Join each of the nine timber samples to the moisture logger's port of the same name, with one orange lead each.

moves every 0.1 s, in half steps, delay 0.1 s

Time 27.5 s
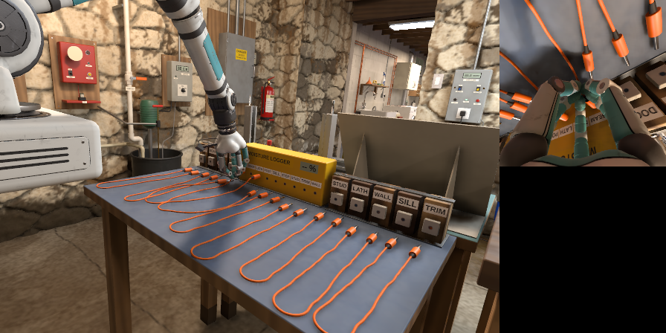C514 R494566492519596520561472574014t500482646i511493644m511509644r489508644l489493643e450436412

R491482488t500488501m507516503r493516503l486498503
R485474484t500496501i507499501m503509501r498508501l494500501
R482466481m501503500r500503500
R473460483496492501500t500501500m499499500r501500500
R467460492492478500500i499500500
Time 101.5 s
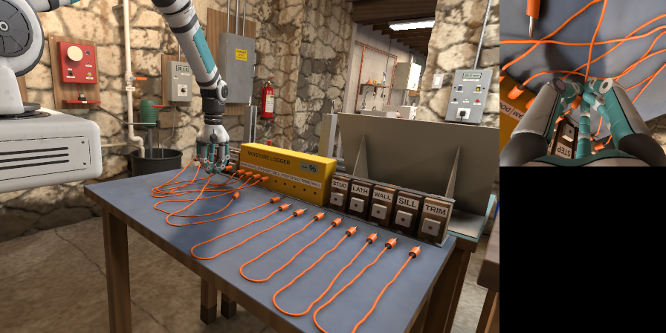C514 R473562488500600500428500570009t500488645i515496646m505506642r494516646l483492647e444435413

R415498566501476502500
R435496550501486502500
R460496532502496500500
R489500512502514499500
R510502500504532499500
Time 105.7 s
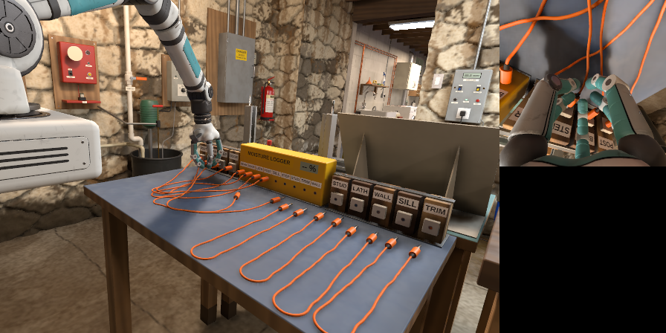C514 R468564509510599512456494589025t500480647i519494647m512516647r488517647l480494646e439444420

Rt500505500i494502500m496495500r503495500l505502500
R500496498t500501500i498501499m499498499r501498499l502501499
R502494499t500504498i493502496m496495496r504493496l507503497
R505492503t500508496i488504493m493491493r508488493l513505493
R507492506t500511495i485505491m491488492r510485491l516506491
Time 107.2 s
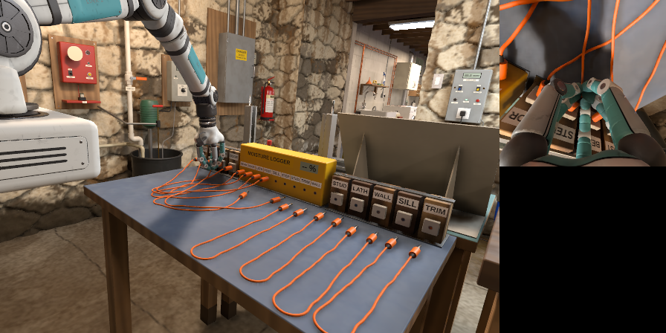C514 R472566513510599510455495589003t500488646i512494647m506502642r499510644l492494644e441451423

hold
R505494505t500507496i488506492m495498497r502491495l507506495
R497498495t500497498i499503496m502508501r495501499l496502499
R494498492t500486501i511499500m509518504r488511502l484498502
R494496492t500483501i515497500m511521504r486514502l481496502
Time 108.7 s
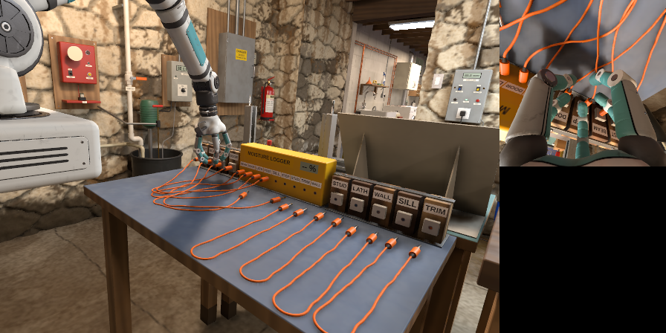C514 R476555497510599511461494592044t500470647i529491647m518524647r482525647l471491647e442433412

R586498424498548510500
R586498424496550507500
R586498424496550507500
R586498422496550507500
R586500422496550507500
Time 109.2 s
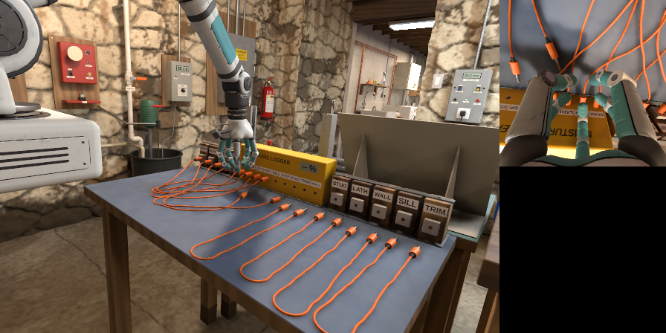C514 R499555477505600506504493600044t500470647i529491647m518524647r482525647l471491647e454430404

R586500424496548507500
R581500427497548505500
R575498433495544505500
R557498448495534503500
R539498466498522501500
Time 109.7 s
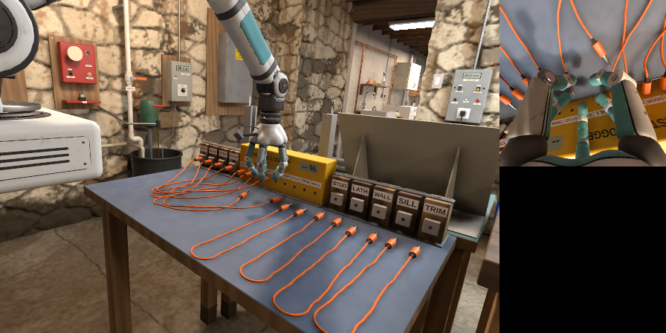C514 R521556458501600502547498588044t500470647i529491647m518524647r482525647l471491647e466431397

R517498481
R504498493500502500500
hold
hold
R497512495500502500500
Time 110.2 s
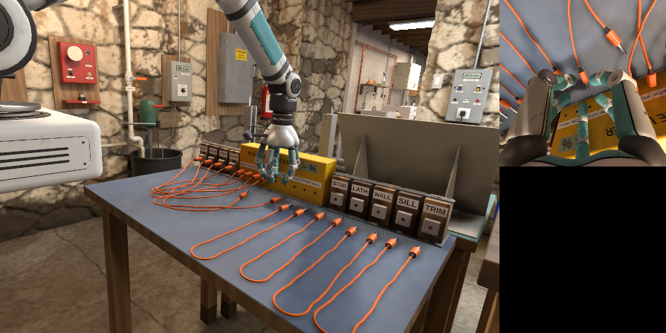C514 R526556453500600500555500583044t500470647i529491647m518524647r482525647l471491647e468432395

R492530490500504500500
R488548483500506500500
R484558480500508500500
R487552485500508500500
R490540489500506500500
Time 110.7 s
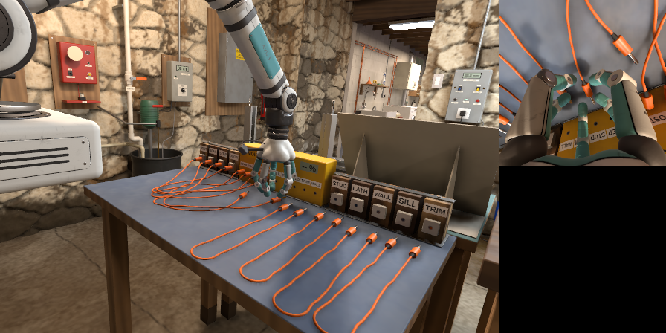C514 R523567450499600500559500580044t500470647i529491647m518524647r482525647l471491647e470435396

R495526495
R499520496500502500500
R500512498
R500508498t500502500i498501500m499498500r501499500l502501500
Rt500506500i495502500m497495500r503496500l506502500
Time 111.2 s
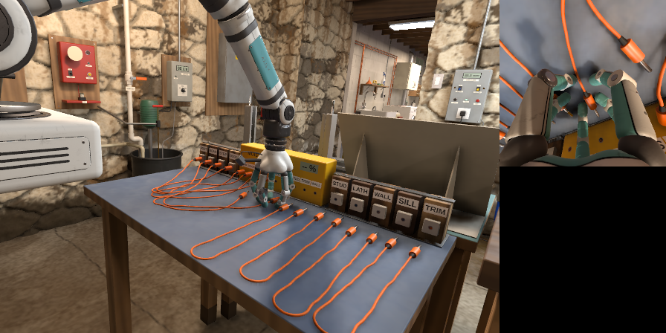C514 R523573449500600500561500579044t500470647i529491647m518524647r482525647l471491647e471438398

Rt500509500i492503500m494493500r505493500l509503500
Rt500511500i490503500m493491500r506491500l511504500
Rt500511500i489503500m493490500r507490500l511504500
R497506495500500500500t500506500i489503500m500501500r508490500l506502500
Rt500506499i494502499r506495498l506502499
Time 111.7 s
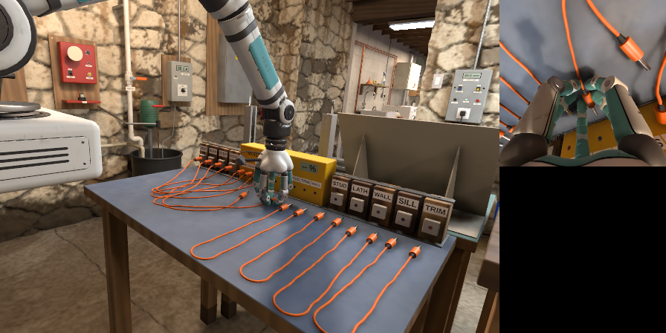C514 R523572450500600501561499579024t500483648i517494647m514516648r486516648l483495647e471439398

Rt500503499i498501499m496498498r505497498l502501499
R495508495t500506497i494502496m491491496r506494495l506502497
Rt500508496i490502494m488487494r508491494l509503495
Rt500507496
hold
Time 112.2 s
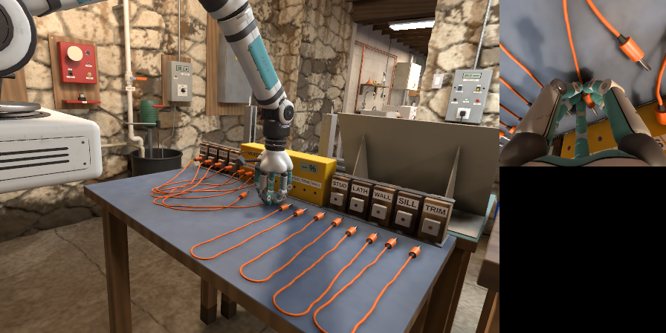C514 R523573450501600501561499579017t500487646i513496646m513514647r487511647l491497644e471438398

hold
R494486492
R490466491500496500500
R484448498502490499500t500504497i494501497m492494495r509496496l502501498
R478448505503486497500t500503498i496501498m493495496r508498497l501500499
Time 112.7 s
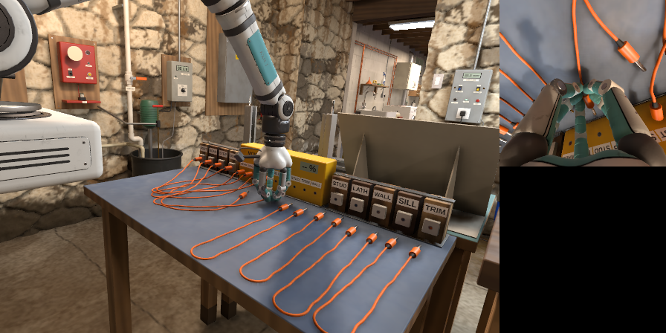C514 R522569449501600501560499580015t500487646i512497645m512513647r487510646l492497644e470436397

R488472516503482495500
R501498523505482495500l501500500
R508512520505486497500
R511510513503492497500
R507504504
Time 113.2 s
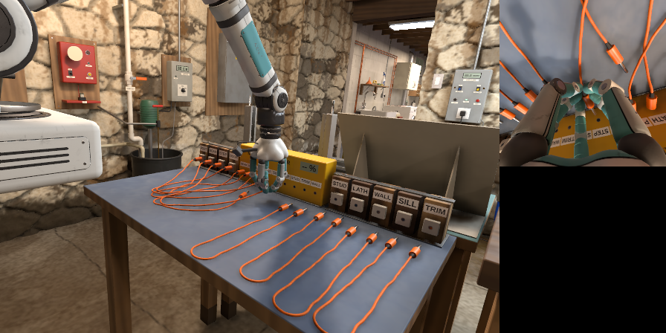C514 R521565454504600505548494588016t500487646i512497645m513513647r486510646l491497644e467432397

hold
hold
R507494506500500502500
R513492513
R515496516498500501500
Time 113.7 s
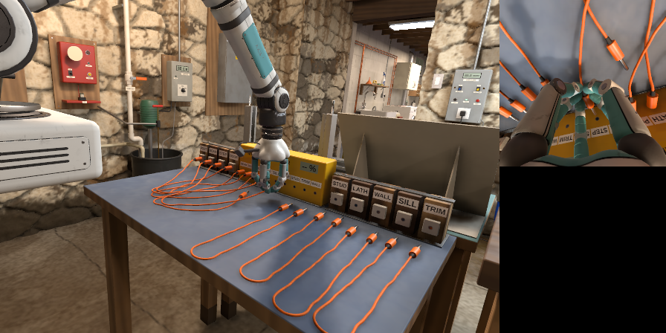C514 R522565455504600505547494588016t500487646i512497645m513513647r486510646l491497644e467434397

R510500511
R510496511
R510492509502500500500
R510494509502500499500
R508496508505500495500
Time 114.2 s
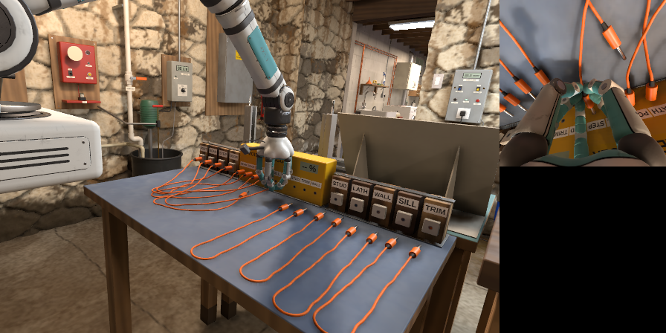C514 R525564459503600504548495588016t500487646i512497645m513513647r486510646l491497644e469437399

R507496506511500490500
R507494506513500489500
R505494503510500492500t500505498i495501498m492494496r509497497l502501499
Ri494501497m492494495r509496496l503501498
Rt500506497i493502496m492493495r510495495l504502498
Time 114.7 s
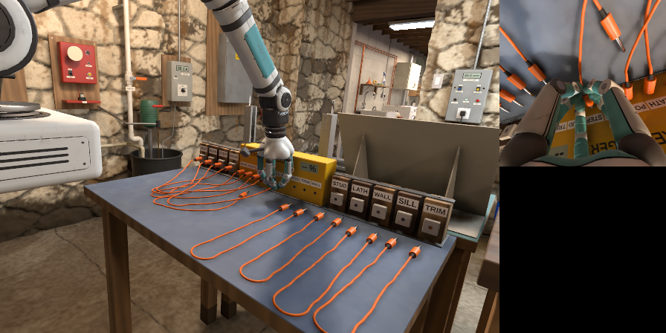C514 R527564460510599511547486587015t500486646i512496646m512512647r487509646l492497644e468435398

hold
Rr508495495
R500496498t500503498i497501498m494497497r506498497l499500500
R499494498t500496500i504498500m498502499r502504499l492498502
R499486498t500492500i508497501m501506500r499507500l487496502
R497478495502502499500t500492500i509497501m501506500r499508501l488497502
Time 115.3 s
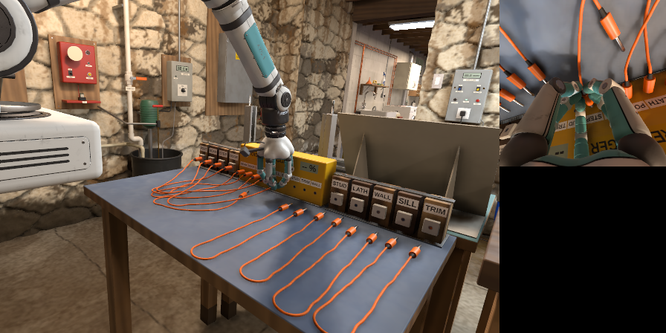C514 R527564461510599511547485587017t500484646i514496645m512513646r487511645l489496644e468434398

R492480490507512496500r499509502
R487488487514522495500i503499501r499508502
R485504484516524493500r500503501l499500501
R487516487514522493500t500501500i499500500m499499500r501498500
R492526492509514496500t500505500i495501500m497496500r503494499l504501500
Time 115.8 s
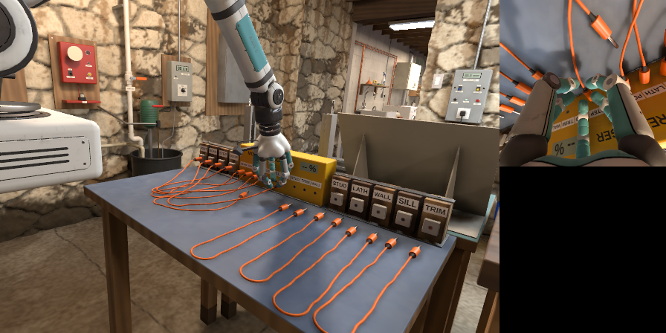C514 R524562458517597519558475577030t500478646i521493647m513518647r487520647l479493646e465428395

R497528495t500508500i492502500m495493500r505492499l508502500
R499520496t500505500i495502500m497496500r503495500l505501500
R500506498t500504500i495502500m496496500r500502500l505502500
R500498500t500501500i498501499m498499499r501500500l501501499
R502496500t500504498i494502497m495495497r504496497l506502497
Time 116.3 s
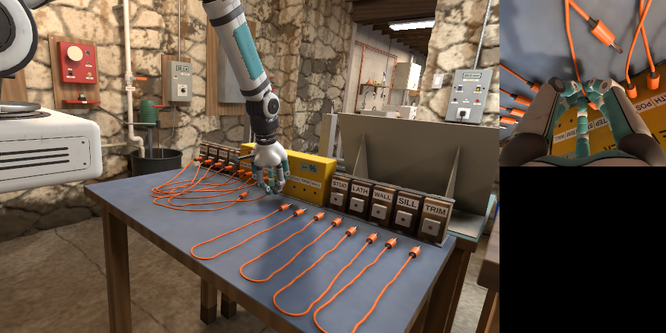C514 R524566458519596521561472574016t500484647i514495647m510512647r489513646l485495647e465430395

R505494503t500508496i489503494m492490493r508491494l511503494
R507494506t500511494i486505492m490487491r511488492l514504492
R510496509i489504493
R512496511
R513496513
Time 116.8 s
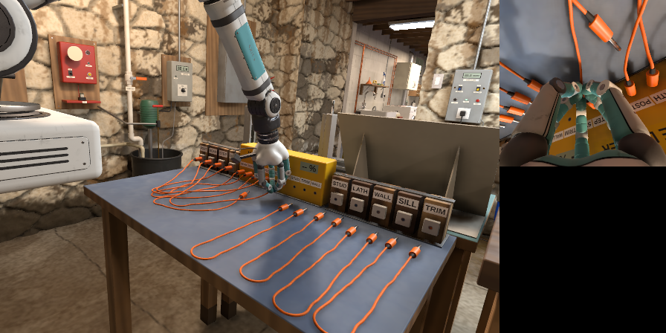C514 R525566459518596520561473574008t500486646i509495644m508507645r490508644l493496643e466431396

R515496516l508505495
R516496518
R517496516i490506493
R517494516
R518494519
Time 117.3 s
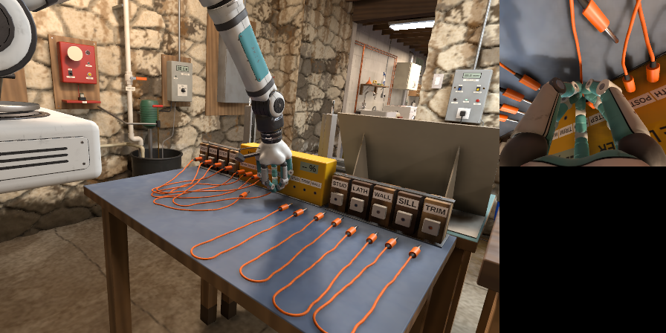C514 R527566462518596520561473574007t500485646i509494645m508505644r491505644l493494643e467433397

Rt500511494i489507493
hold
hold
hold
R505496503t500510494i492506494m494497496r506498497l506506496
R497498495t500501497i502503498m500506500r499507501l495502500
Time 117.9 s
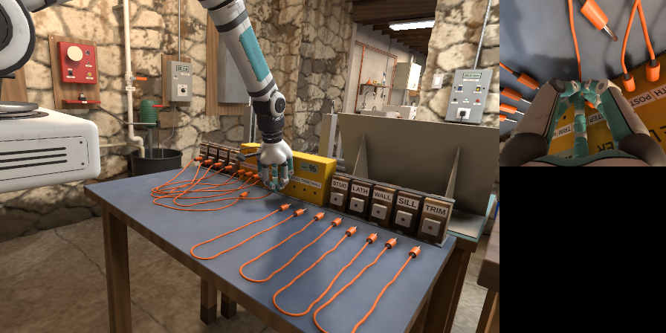C514 R528566462518596520561474574007t500484647i509492645m508503643r491502642l493492643e467434398

R496500493t500490499i515499501m508516503r492516503l483498503
R496498493t500486500i519497502m510519503r491518503l479497503
R494490492t500486501i517497503m509519503r492517504l482497503
R490480489m506514502r495514503l490499502
R486474482t500498501m502505501r499506501l496500501
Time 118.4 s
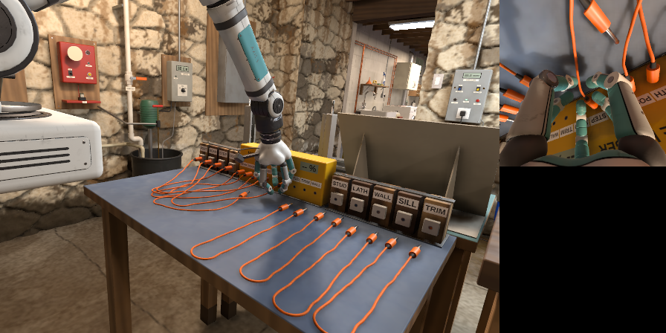C514 R527566461519596521561472574038t500471646i525491646m517521646r483520646l476491646e466432397

R485468478t500501500i501500500m500499500r501501500
R485462470496492501500
R488460462492480500500m499498500
R503472460485460501500
R515488462479442501500
